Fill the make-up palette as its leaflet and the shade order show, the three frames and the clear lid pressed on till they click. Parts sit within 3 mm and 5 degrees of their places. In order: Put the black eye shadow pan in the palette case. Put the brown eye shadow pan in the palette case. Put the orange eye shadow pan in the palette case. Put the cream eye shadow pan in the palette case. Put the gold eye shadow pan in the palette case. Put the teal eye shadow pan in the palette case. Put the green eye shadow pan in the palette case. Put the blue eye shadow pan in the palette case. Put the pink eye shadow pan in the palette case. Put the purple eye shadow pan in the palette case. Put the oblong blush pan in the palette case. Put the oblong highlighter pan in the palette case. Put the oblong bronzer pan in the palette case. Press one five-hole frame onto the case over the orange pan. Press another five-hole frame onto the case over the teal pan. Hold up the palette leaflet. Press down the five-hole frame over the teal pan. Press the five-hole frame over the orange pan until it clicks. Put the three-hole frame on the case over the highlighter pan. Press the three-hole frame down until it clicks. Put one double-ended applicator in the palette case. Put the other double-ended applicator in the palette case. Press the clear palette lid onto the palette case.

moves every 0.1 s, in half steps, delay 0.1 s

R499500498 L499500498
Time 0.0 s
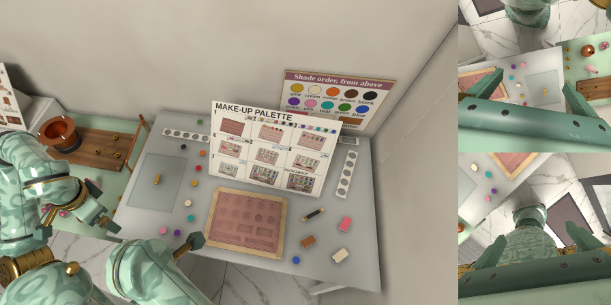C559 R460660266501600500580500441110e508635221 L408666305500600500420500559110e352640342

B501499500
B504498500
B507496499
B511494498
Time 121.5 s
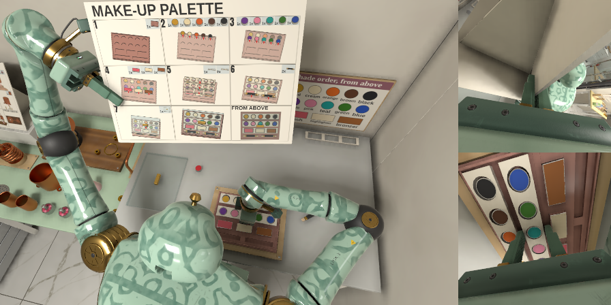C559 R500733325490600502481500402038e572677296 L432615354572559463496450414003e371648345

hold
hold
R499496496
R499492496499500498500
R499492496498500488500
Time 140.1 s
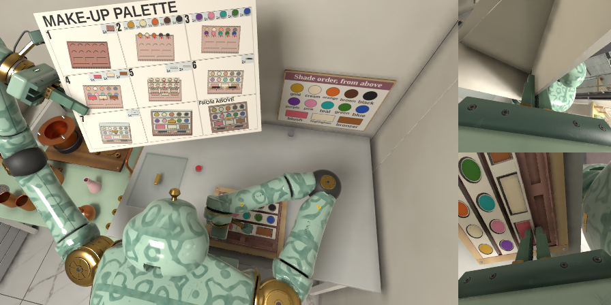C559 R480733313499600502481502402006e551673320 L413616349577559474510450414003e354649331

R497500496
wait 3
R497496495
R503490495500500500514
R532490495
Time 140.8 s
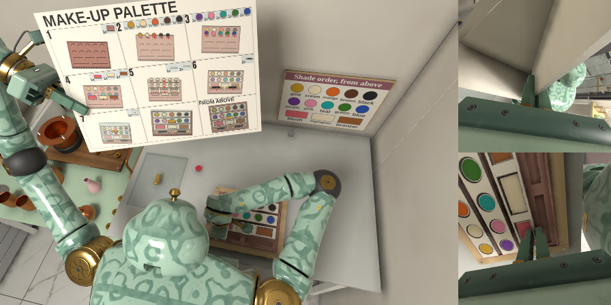C559 R480732314499600502481502402006e551673320 L413616349577559474510450414003e354649331

R562494495498500498500
R576498494496500499500
R571500496496502499500
R542502497
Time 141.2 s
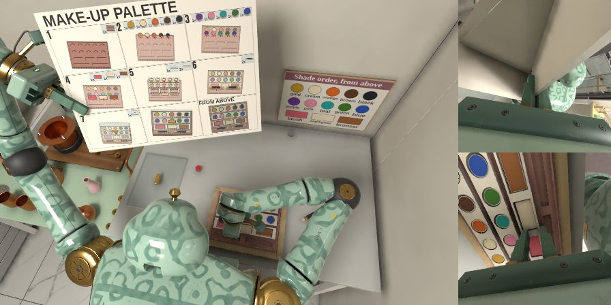C559 R492731314499600501481501402020e564672311 L413616349577559474510450414003e354649331

R511502496500500498500
hold
R497500496
hold
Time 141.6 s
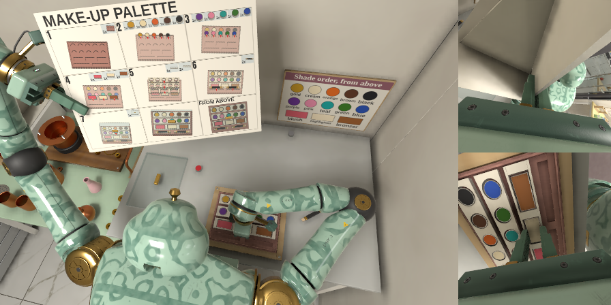C559 R498731314500600500480500402020e569672306 L413616349577559474510450414003e354649331

hold
R495506497
R496512499
R496514499
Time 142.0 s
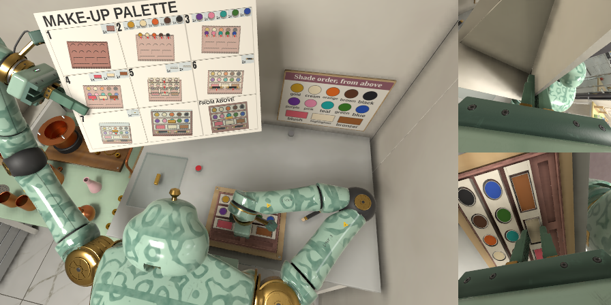C559 R498732314500600500480500402020e569673306 L413616349577559474510450414003e354649331

R497512496
R497518495
R497526495
R497526495
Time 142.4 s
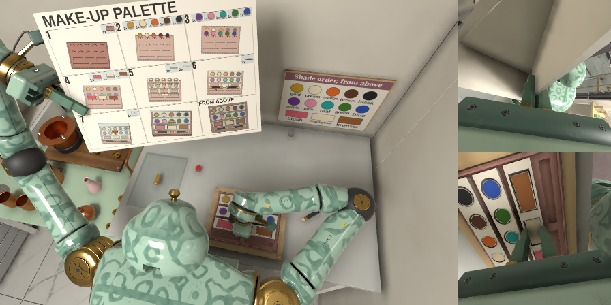C559 R498733314500600501480501402020e569673306 L413615349577559474510450414003e354649331

R497522495
R497510495
R497496496
R497480495
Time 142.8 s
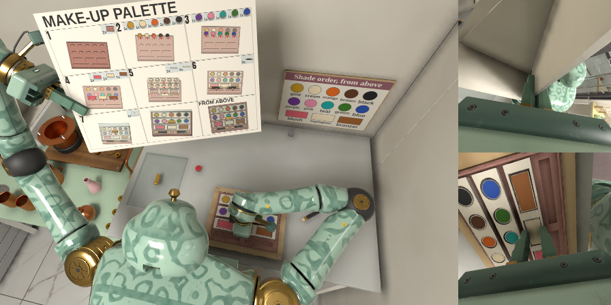C559 R498733314500600500480500402020e569673306 L413616349577559474510450414003e354649331

R497470495
R495478495
hold
hold
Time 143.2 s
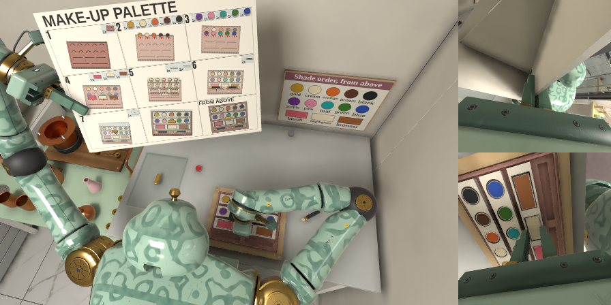C559 R498728314500600500480500402020e569671306 L413615349577559474510450414003e354648331

hold
R496486503500492498500
R497474517499482494500
R498474547498468490500
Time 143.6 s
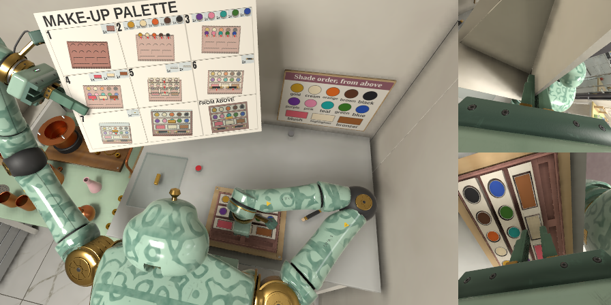C559 R498727315501600500483500401020e569669306 L413615349577559474510450414003e354648331

R499478576499456486540
R500486596501448484540
R500494606505446483540
R501500612507444484540
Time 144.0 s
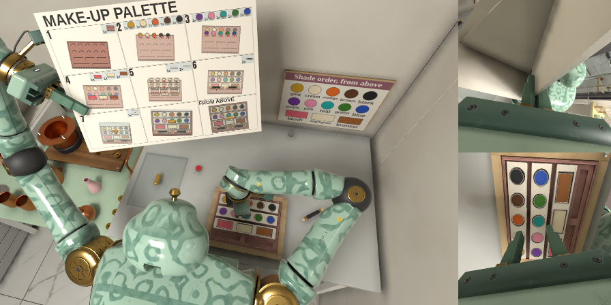C559 R498722330511599501513499401057e562661309 L413616349577559474510450414003e354648331

R501500614509442484540
R501500614511444483500
R499500615513444485500
R497500615514444487500
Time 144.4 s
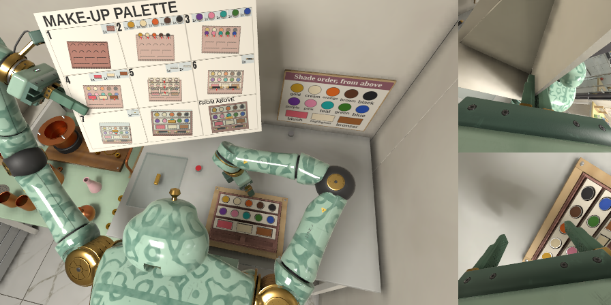C559 R498722359521597514557499418106e549655315 L413616349577559474510450414003e354648331

R498500617516442489500
R498500617518442488500
R495498613518444490500
R494500609519444494500
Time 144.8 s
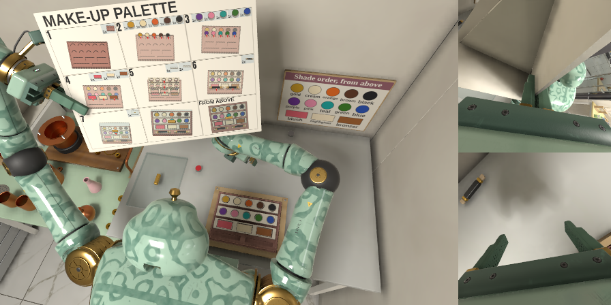C559 R498721385520592532586499450106e542657319 L413616349577559474510450414003e354648331

R495500603520448496500
R496502587518456496500
R494502569514464497500
R495502544510474500500
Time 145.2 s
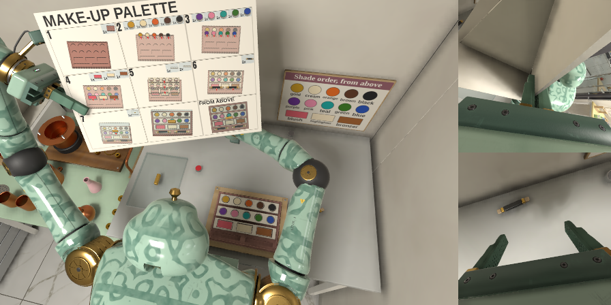C559 R497721405510588547598499480106e540662322 L413616349577559474510450414003e354648331

R497504525508484500500
R500504508504492501500
hold
hold
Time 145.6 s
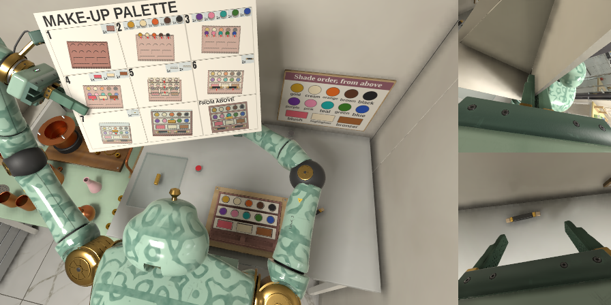C559 R496722413504586551600500494106e539665323 L413616349577559474510450414003e354648331

hold
B501501500
B504506500
B508511500
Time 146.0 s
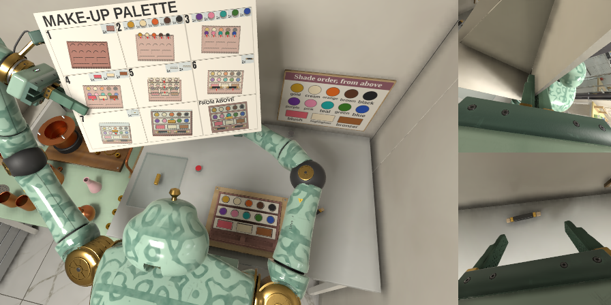C559 R496722413503586552600500494106e539665324 L413615349577559474510450414003e354649332

B511515499
R498504498 B512516499
R503506504 L506506507499500496500 B500500500
R507510503
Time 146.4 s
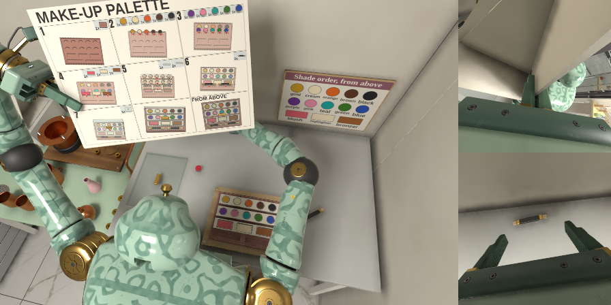C559 R493721415504585552600500493106e536665326 L409615352577559474509450414003e351648336

hold
hold
hold
L501500496
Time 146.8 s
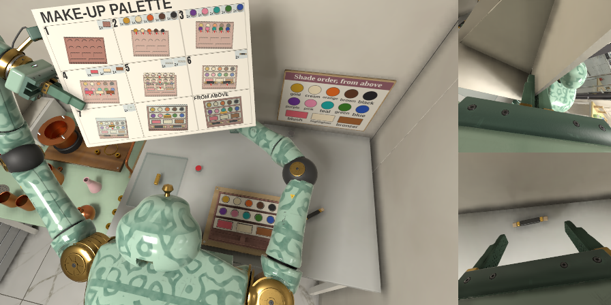C559 R493722417503586552600500494106e535666328 L410616354577559474510449414003e352649336

R499500496
hold
hold
hold
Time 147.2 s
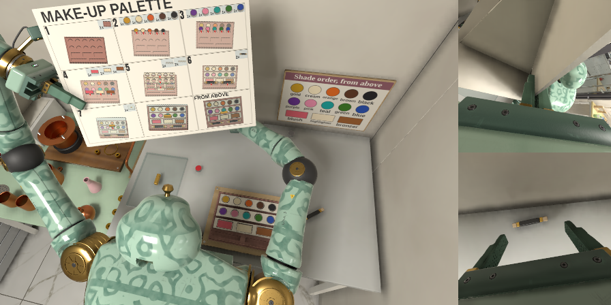C559 R493722417503586552600500494106e535666328 L410616354577559474510449414003e352649336

L501502494
hold
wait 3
R499504496
R495516505
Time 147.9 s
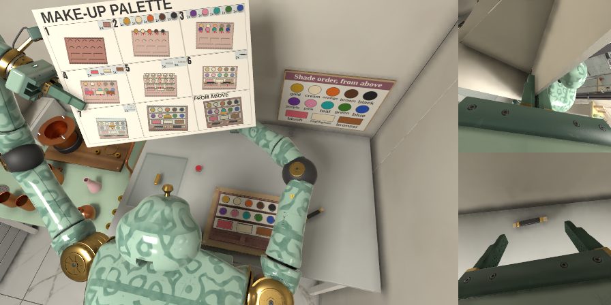C559 R493722417503586552600500494106e535667328 L410616354577559474510449414003e351649336

R489534515
R487550525
R490558529502500500500
R494548522
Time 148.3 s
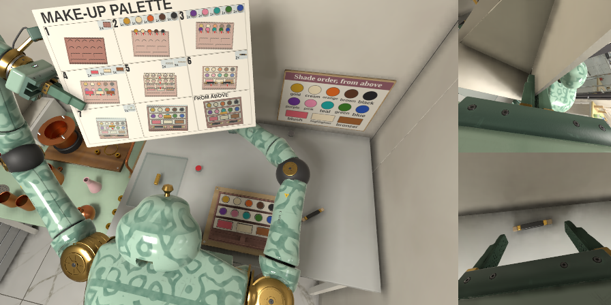C559 R491729421503586551600500494106e530672330 L410616354577559474510449414003e351649336

R499530513 L503500495
R498514502
R499504494502500500477
R500500492
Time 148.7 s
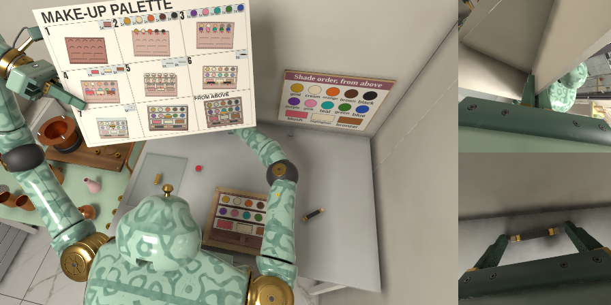C559 R490737426503586552600500494106e525678332 L410616354577559474510449414003e352649336

hold
hold
R500496492
R500482490
R493466485
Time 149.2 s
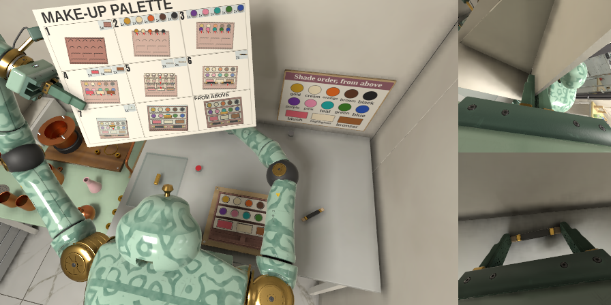C559 R490736426503585552600500494091e526677332 L410616354577559474510449414003e352649336

R462456473
R429454462
R401466466 L499500494
R386482473
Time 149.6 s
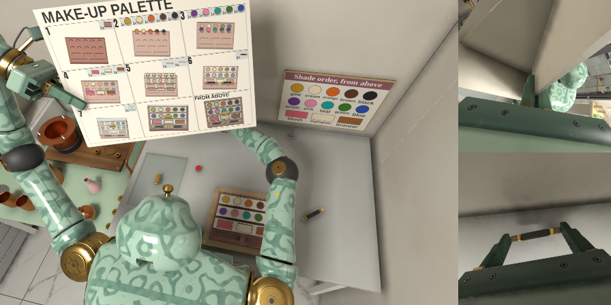C559 R479727421504585553600500494091e519670332 L410616354577559474510449414003e352649336

R384498475
R393506475
R410514478
R425518485
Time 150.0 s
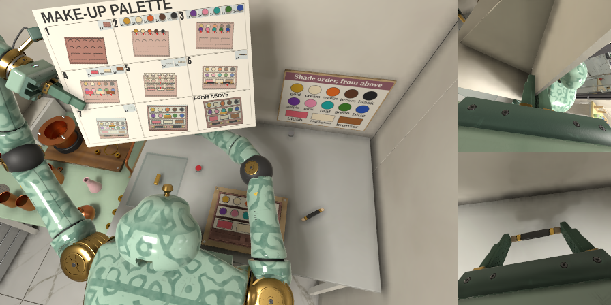C559 R455726417504585552600499494091e500672332 L410616354577559474510449414003e352649336

R452518494502498502500e432572496
R485522497500500502500e461586500
R511522496e478564501
R511512492
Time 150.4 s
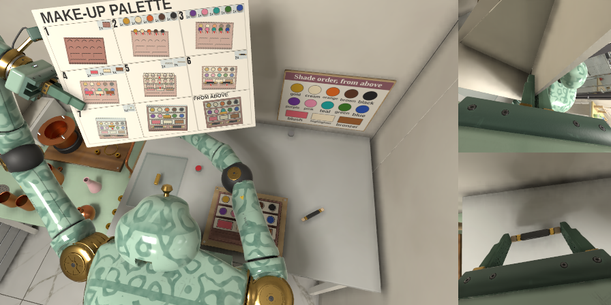C559 R446730418503585552600500494091e493681332 L410616354577559474510449414003e351649336

hold
hold
hold
hold
R506498491
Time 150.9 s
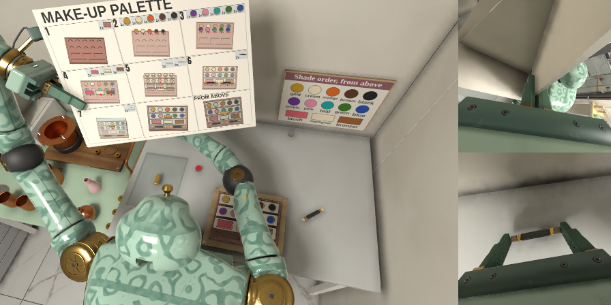C559 R447731418503585552600500493091e493683332 L410616354577559474510449414003e351649336

R507498492
hold
hold
hold
R503512487
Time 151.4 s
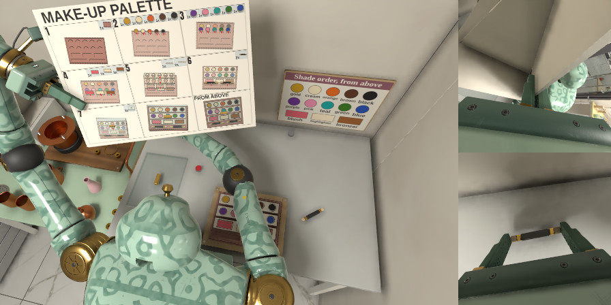C559 R447731418503585552600500493091e493683332 L410616354577559474510449414003e351649336

R503524487
R502524489
R502520489500500498510
R502510489502500498509
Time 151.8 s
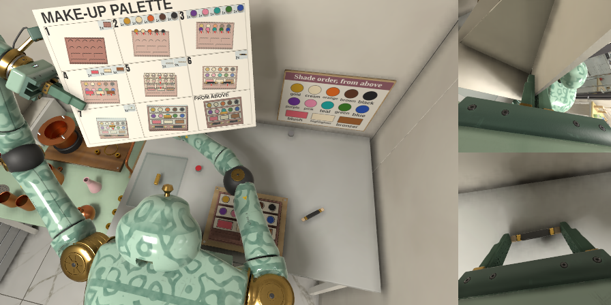C559 R447736418503585552600500493092e493686332 L410616354577559474510449414003e351649336

hold
hold
R503498487
R503484483498500500500
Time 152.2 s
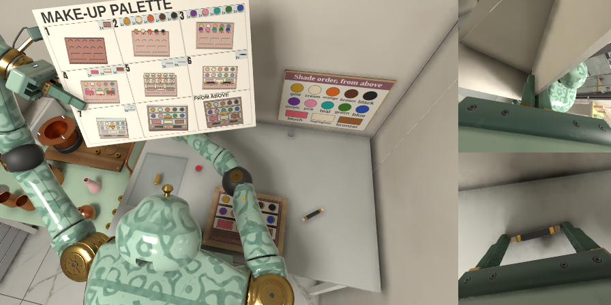C559 R447736418504585552600499493100e493686332 L410616354577559474510449414003e351649336

R503464477496500501500
R504446452492500502500
R510438422486500503460
R524446399482500502460e565472507
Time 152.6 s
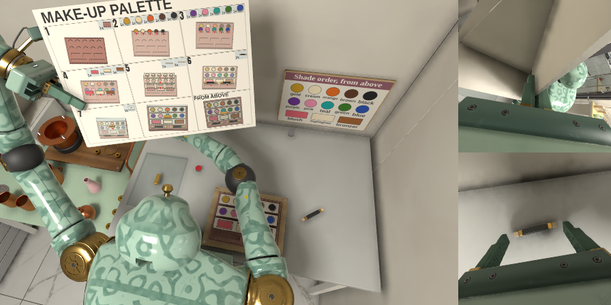C559 R447730414504587550600500493100e497681333 L410616354577559474510449414003e351649336

R536464386480500502460
R543482381480500500480
R546492378480500500500 L503500495
R503504495500500500500 L498506502
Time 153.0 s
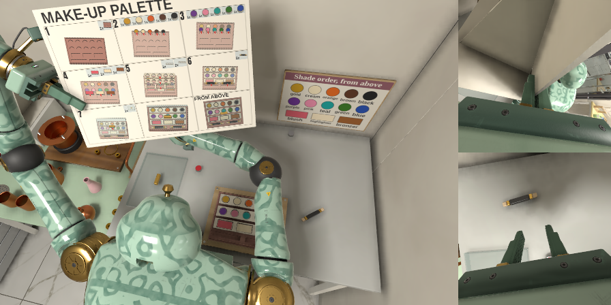C559 R452721396502591541600501494040e512674333 L410616353577559474510449414003e351649336

R505502493500500500500
hold
hold
hold
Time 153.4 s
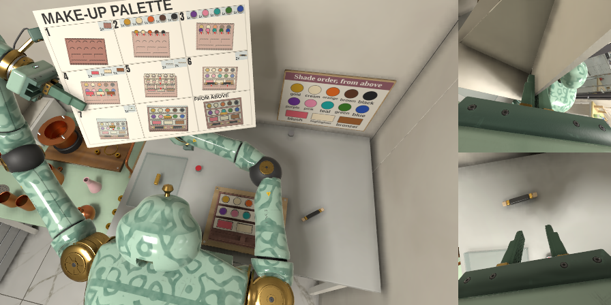C559 R452721396502591541600501493040e513674333 L410617354577559474510449414003e351650336

R503502487498500500500
R509502476
R516500460494500501500
R521498445492500500500
